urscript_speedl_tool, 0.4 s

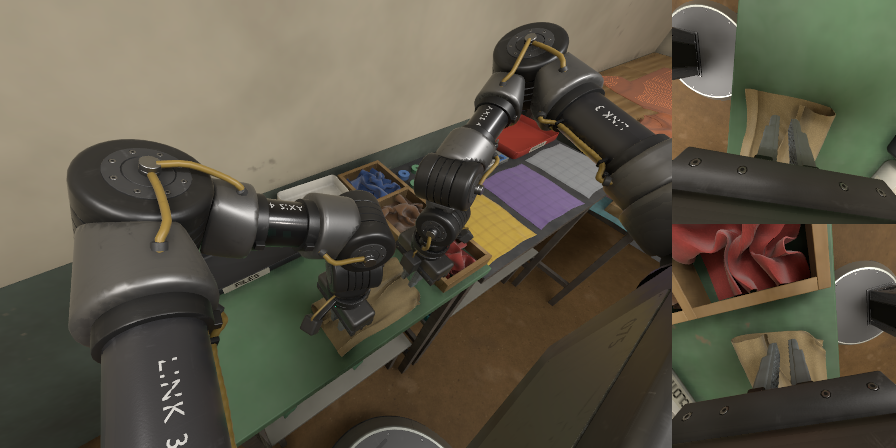R 194 578 371, -4 100 6, 55 7 -84, 14. L 34 577 267, -4 100 6, -56 -7 83, 14. Base. Camera 615, 3 74 67, 100 -5 0

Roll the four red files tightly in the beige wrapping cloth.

speedl(in_tool([-0.020, 0.071, -0.018, -0.13, 0.00, -0.19]), a=5) # right
rq_move(177) # right
speedl(in_tool([0.021, -0.076, -0.005, 0.12, 0.01, -0.07]), a=5) # left
rq_move(175) # left
set_base([0.000, 0.000, 0.000])
